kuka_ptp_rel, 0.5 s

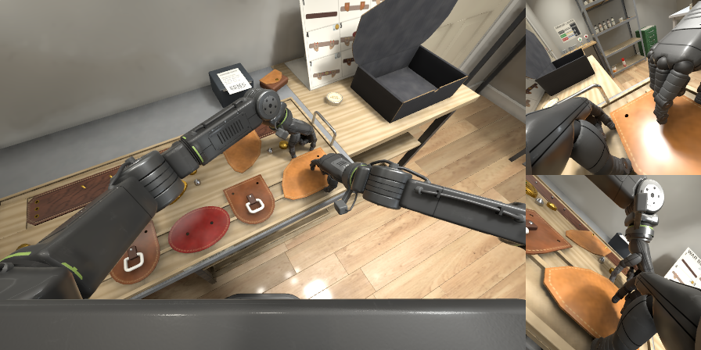R joints 39 64 -71 129 17 -44 54, 439 -151 33, 20 11 -97, 85 48 23, 37, tips 13 4 104, 13 71 105, 5 37 62, -8 34 55, -17 32 50. L joints 55 4 -60 63 74 -61 -16, 530 -117 26, -27 -15 -95, -45 89 -2, 29, tips 11 -11 105, 12 -68 105, 5 -37 62, -8 -34 56, -18 -33 50. Torso joints 798. Base. Head 0 58. Camera 123 -2 553, 53 0 -85, 0 -100 0

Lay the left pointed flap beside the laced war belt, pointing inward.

R: PTP_REL {A1 1.20, A2 0.30, A3 0.27, A4 0.65, A5 1.91, A6 -0.74, A7 -0.73}
R: GRIP(21.9)
R: SET_thumb({thumb_x 0.1, thumb_y 4.2, thumb_z 0.5})
L: PTP_REL {A1 0.38, A2 0.38, A3 0.09, A4 1.43, A5 -0.20, A6 -0.68, A7 1.29}
L: SET_thumb({thumb_x 1.9, thumb_y 0.1, thumb_z -0.2})
